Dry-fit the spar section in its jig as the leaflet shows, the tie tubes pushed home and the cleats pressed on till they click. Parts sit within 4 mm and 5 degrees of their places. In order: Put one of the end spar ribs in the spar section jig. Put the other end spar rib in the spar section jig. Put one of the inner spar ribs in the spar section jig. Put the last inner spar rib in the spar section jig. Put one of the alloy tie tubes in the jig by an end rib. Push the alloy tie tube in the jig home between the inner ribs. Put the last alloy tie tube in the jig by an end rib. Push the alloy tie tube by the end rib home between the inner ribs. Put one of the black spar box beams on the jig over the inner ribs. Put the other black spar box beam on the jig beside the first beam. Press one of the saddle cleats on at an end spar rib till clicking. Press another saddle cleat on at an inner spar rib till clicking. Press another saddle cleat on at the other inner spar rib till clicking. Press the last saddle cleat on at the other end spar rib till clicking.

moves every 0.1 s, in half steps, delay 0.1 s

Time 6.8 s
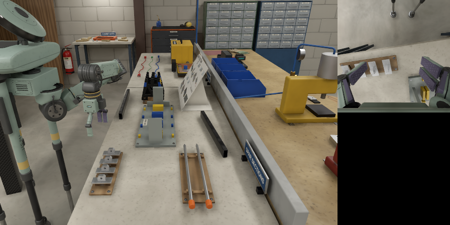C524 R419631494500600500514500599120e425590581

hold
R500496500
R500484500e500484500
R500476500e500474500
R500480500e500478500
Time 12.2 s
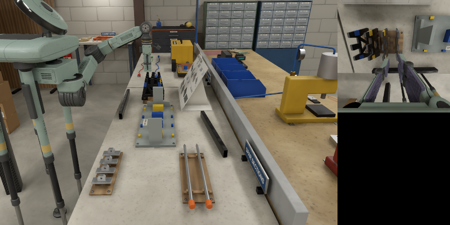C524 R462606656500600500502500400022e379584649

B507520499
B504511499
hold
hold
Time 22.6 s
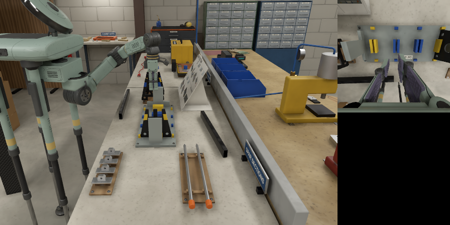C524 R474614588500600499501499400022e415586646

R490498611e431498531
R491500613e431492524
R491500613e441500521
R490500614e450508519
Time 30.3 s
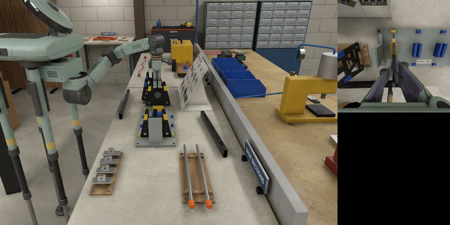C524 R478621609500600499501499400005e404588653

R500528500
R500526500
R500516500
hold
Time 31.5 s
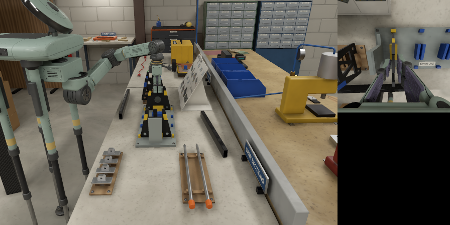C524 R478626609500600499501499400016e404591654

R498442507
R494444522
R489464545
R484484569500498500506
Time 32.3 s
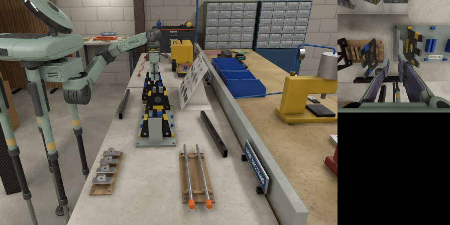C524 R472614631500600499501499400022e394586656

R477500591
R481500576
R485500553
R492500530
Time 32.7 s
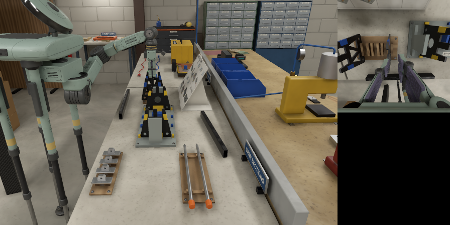C524 R467613650500600499501499400022e385587658

R498500514
hold
hold
hold
hold
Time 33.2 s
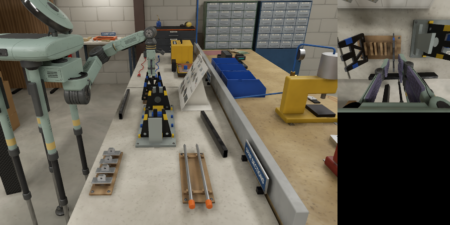C524 R467613651500600499501499400022e384587658

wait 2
R500518500
R500534500503500500500e487500502
R500548500e481496501
R500550500e482502503
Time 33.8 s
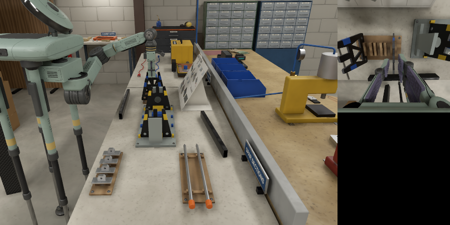C524 R467617651500600500501500400022e383588658

R500548500e488514507
R500536500
R500522500
hold
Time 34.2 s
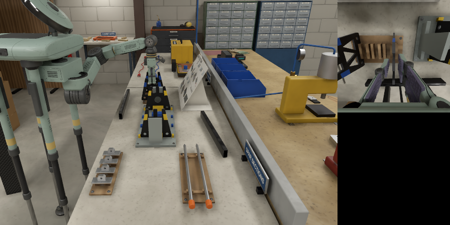C524 R467627651500600501501501400022e381590659

hold
R500498500500500500478
hold
hold
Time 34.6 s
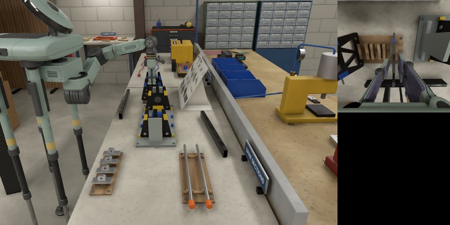C524 R467627651500600501501501400020e381590659

hold
hold
hold
hold
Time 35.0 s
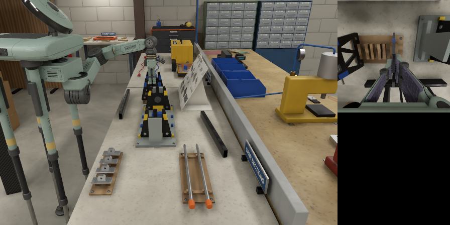C524 R467627651500600501501501400006e381590659

hold
hold
hold
R500480500
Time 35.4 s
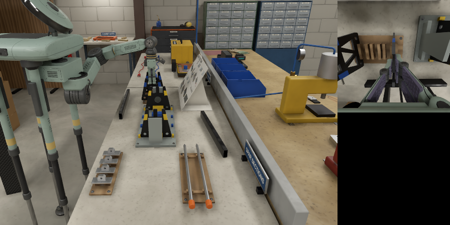C524 R467627651500600501501501400005e381590659

R500458497
R503434483
R504422468e525476487
R505414449499500498500e535488490
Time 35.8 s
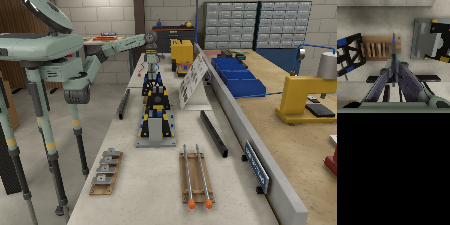C524 R468617649500600500501500400005e382586658

R504416438499500496500e536492491
R493414436495500486500e511494495
R479412438492500476500e482492499
R474412435486500471500e470494502
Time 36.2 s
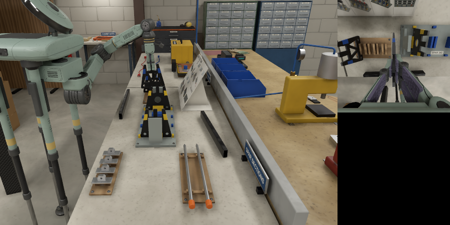C524 R466596635510599498501498400005e386583656

R477422425484500472500e481500504
R490446415483500480500
R503468406483502490500
R515494399488502501500e555500490
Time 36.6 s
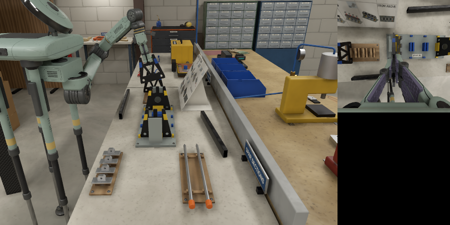C524 R463584620525596488500487401005e384583656

R525518402497502510500e575504484
R532538402502502516500e589502477
R532544405506500518500e585490467
R531548403509500518500
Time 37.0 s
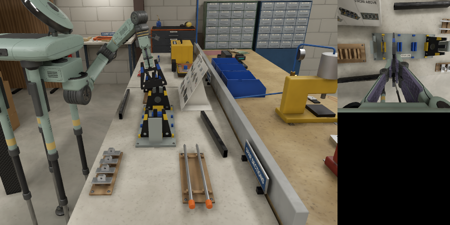C524 R468589599517598486500486401005e398582653

R529550404512500516500
R527548405513500515500
R526548404512500513500
R522548405510500510500
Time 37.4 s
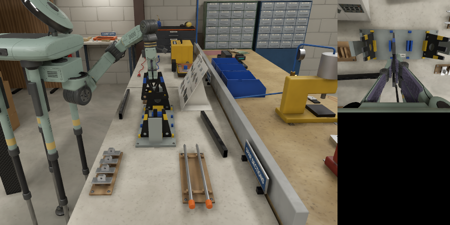C524 R474599579504600496502496400005e414577642

R519550407506500505500
R514548411504502502500
R510544423e553518464
R506538451499500498500e545538484
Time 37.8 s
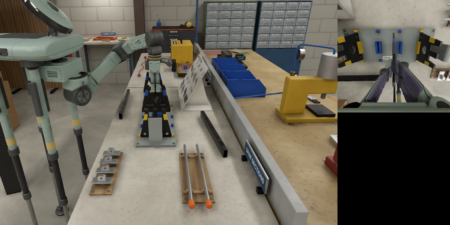C524 R478610559499600501501501400005e427574630

R503534478e528536497
R501522494
R499510498
hold
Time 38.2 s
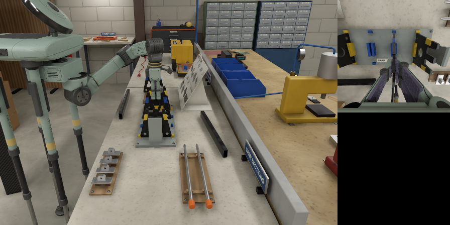C524 R479616554500600500501500400005e433580628

hold
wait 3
R500506500
R501514502498500501500
R501520502
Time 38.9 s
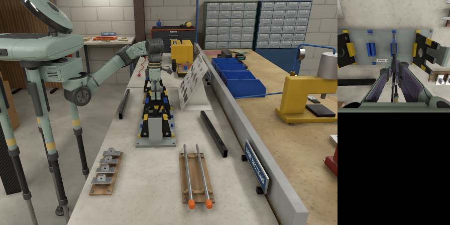C524 R479617554500600500501500400005e433581628

R500520500
R499524498
R500530500
R500530500
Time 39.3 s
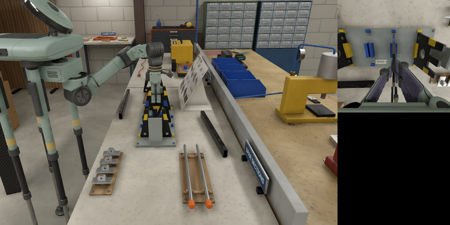C524 R479621554500600500501500400005e434583629

R500526500
R500514500
R500504500
hold
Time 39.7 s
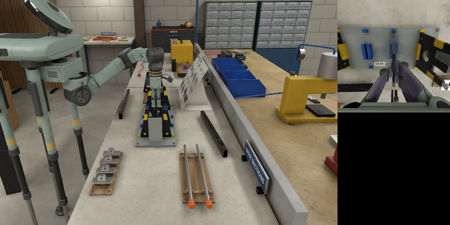C524 R479627554499600499501499400005e434585630

hold
R500502500500500500510
hold
hold
hold
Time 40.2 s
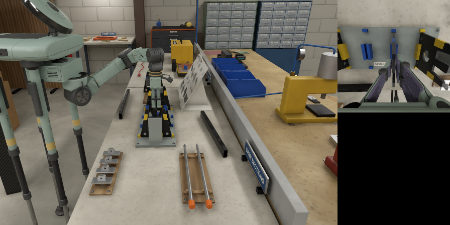C524 R479627554499600500501500400013e434585630

R500488500
R500468500
R499450506
R499440513
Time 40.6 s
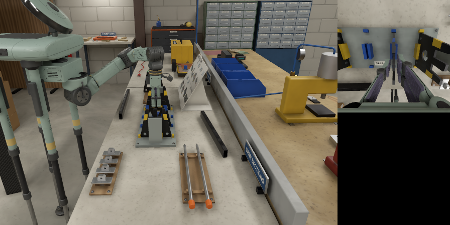C524 R479624554500600499501499400016e434584630

R498448534500498500506
R495470564
R492488590500500500500
R490498604
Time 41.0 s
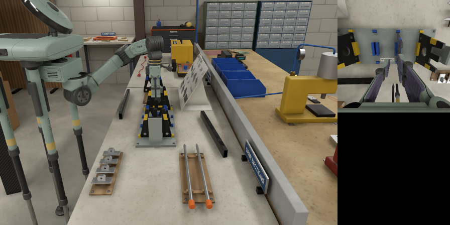C524 R478614561500600499502499400022e429581632

R489500610
R490502611
R490500614e435514547
R492500610e430500539
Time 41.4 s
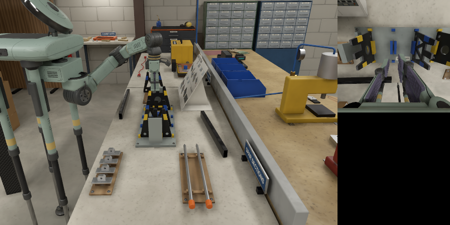C524 R476614584500600499501499400022e417585645

R490500611e433502534
R490500611e436498527
R490500611e434492521
R490500611e441498518
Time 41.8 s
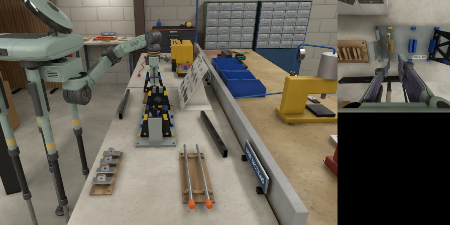C524 R474614608500600499501499400022e403586653

R489500610
R490500609e457500512
R491500613e456486505
R490498611
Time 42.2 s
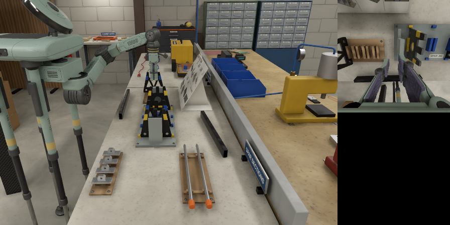C524 R472614632500600499502499400022e392587656

R488500613
R490502611
R490500609
R492498610
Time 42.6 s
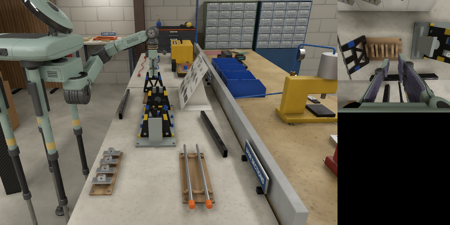C524 R470614656500600499502499400022e386587658

R490500609
R491502606
R493500589
R496500562
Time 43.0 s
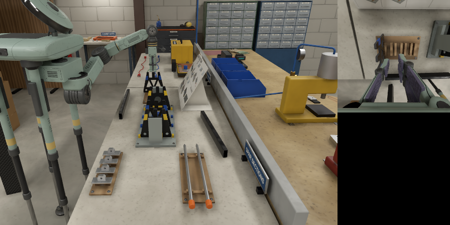C524 R467613679500600499502499400022e388588658

R499500536
R500500517
R502500506
hold
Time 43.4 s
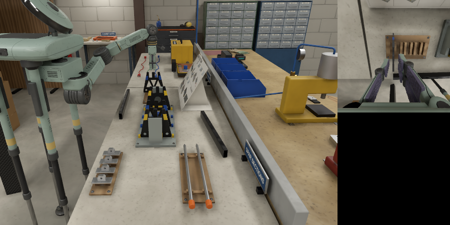C524 R466614689500600499502499400022e390588657

hold
hold
hold
hold
R502516499
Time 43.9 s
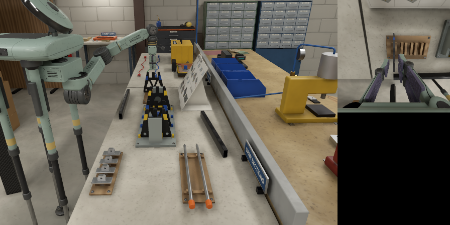C524 R467614689500600499502499400022e390588657

R502534499502500499500
R502548499
R500548500
R500544500e485512506
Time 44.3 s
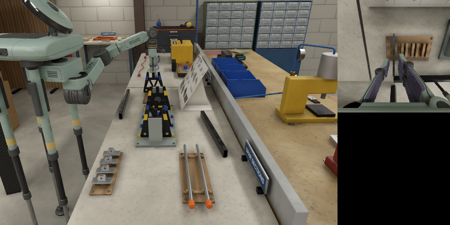C524 R467620689500600500502500400022e388591659

R500536500e486498501
R500520500e489492498
R500506500e497496500
hold
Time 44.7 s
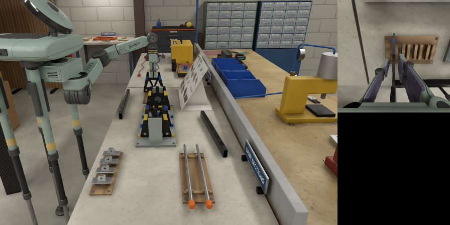C524 R467627689500600500502500400022e385592659

R500502500500500500478
R500500500
hold
hold
